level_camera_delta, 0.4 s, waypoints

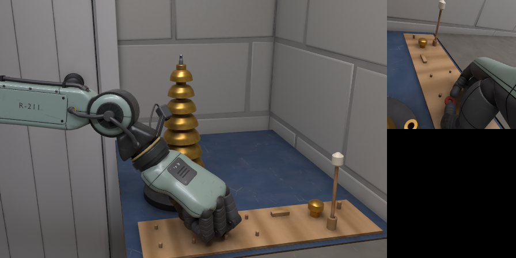R 28 396 626, 17 95 26, 83 0 -56, 6, tips 23 37 128, 24 71 131, 8 53 84, -13 49 75. Base. Camera 400, 0 32 95, 100 0 0

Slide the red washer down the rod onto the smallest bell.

R501486500500500500494t500503499i500497499m500500494r500501496 B500500500
